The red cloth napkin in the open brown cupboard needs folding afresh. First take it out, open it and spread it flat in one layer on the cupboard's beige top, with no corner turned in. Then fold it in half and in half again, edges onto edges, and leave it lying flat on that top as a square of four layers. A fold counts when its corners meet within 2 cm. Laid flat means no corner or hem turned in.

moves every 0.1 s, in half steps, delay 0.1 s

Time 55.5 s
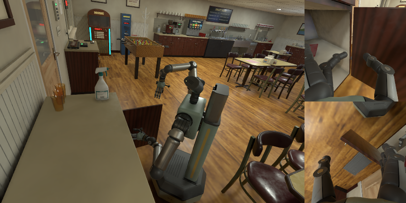C529 R537677611500600501459501409126t500425645i523574647m500574647r477574647e609599631 L476746535419511558558500581040t500529645i523397629m500472646r477397629e530728420

R501514497e499518498 L499512498e497518499
L500504500
hold
hold
hold
L484506488499496498500
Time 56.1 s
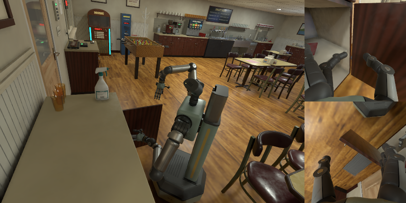C529 R537680611500600501459501409126t500425645i523574647m500574647r477574647e609603631 L475748535419511558558500581040t500529645i523397629m500472646r477397629e530733420

L462512473498490495500
L443518460495482489500
L428522451494478487500
L419524446492476486500
L416526445492476486500e476486500
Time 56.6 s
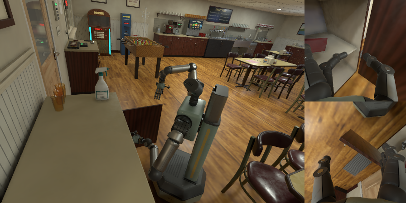C529 R537680611500600501459501409126t500425645i523574647m500574647r477574647e609603631 L461753525413519546546499589040t500529645i523397629m500472646r477397629e528731419

L418526445492474486500e474486501
L417522441492474486500
L425520440493476485500
L429516440495478485500
L435512439497478484500
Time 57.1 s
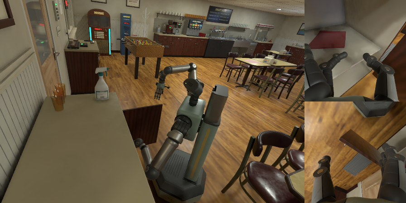C529 R537680611500600501459501409126t500425645i523574647m500574647r477574647e609603631 L440760509409533524525500597040t500529645i523397629m500472646r477397629e522727418

L441508437497480484500e484476483
L445504435499480483500e487474480
L446502434499480483500e494480481
L450502437498482481500e501490487
L448502438499482483500
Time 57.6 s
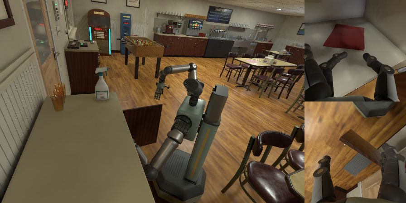C529 R537680611500600501459501409126t500425645i523574647m500574647r477574647e609603631 L424762492412547506506499600040t500529645i523397629m500472646r477397629e519722414

L459500448501484487500e514516507
L471502460500488489500e518526516
L484500479499494494500e513520514
hold
hold
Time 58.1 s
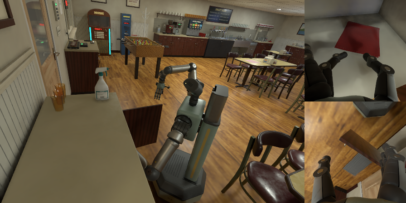C529 R537680611500600501459501409126t500425645i523574647m500574647r477574647e609603631 L415763481417556496495499600040t500529645i523397629m500472646r477397629e522725415

hold
L502498499
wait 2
L501496502e516524517
Le533544534
Le539552542
Le538548546
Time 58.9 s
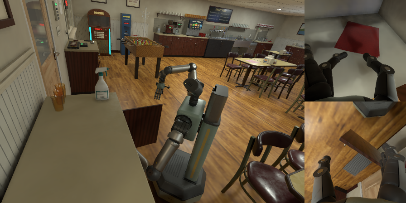C529 R537680611501600501459501409126t500425645i523574647m500574647r477574647e609603631 L415763481417556497496499600040t500529645i523397629m500472646r477397629e526730418

Le536546552
L499496498e537544558
Le537542562
Le535538568
Le532532571
